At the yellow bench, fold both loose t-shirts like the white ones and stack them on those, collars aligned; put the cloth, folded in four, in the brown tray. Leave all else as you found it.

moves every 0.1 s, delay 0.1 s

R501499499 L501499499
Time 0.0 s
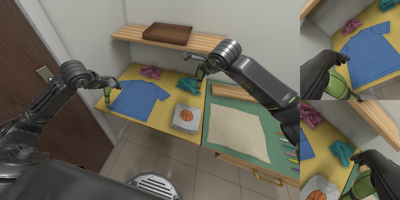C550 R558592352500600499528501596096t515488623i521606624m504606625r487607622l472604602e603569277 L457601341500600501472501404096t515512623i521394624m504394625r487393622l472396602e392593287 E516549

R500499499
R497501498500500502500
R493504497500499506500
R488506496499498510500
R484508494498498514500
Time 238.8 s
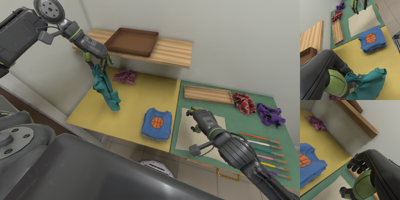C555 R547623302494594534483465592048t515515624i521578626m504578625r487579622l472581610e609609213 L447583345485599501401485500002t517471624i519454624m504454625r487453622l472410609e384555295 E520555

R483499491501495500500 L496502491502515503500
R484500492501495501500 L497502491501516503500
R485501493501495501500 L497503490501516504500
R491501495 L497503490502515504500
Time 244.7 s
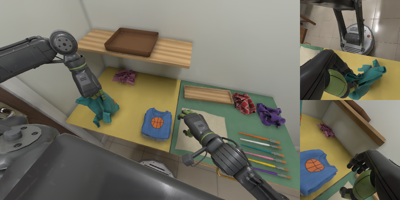C555 R538623299490593535475463590048t515515624i521578626m504578625r487579622l472581610e605612213 L435601326482593533455463581002t517471624i519454624m504454625r487453622l472410609e379552287 E520555

hold
hold
hold
L502504505
L504509511
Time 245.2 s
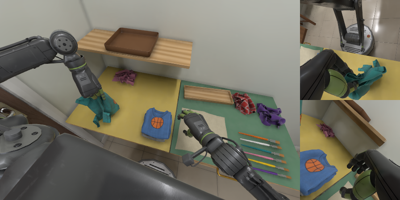C555 R538623299490593535475463590048t515515624i521578626m504578625r487579622l472581610e605612213 L435601326482593533455463581002t517471624i519454624m504454625r487453622l472410609e379552287 E520555

L505511514
L505510514
L505510513
L505510513501500500500
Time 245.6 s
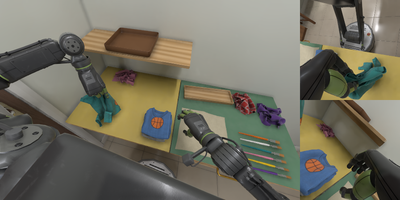C555 R538623299490593535475463590048t515515624i521578626m504578625r487579622l472581610e605612213 L437605332482593532455463581002t517471624i519454624m504454625r487453622l472410609e382556291 E520555

L505510512502500499500
L504510512502500498500
L504510512502500498500e503502505
L504511512503500498500
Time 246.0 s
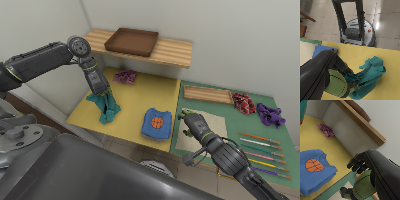C555 R538623299490593535475463590048t515515624i521578626m504578625r487579622l472581610e605612213 L439611338483593534454462580002t517471624i519454624m504454625r487453622l472410609e384560295 E520555

L504510512503500498500
L504511511502500498500
L504511512503501498500
L504510512503500498500
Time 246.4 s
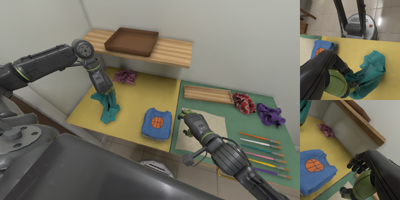C555 R538623299490593535475463590048t515515624i521578626m504578625r487579622l472581610e605612213 L441616344486592537453461579002t517471624i519454624m504454625r487453622l472410609e386561297 E520555

L504510512502500498500
L504511512502500498500
L504511512503500498500
L504510512503500498500
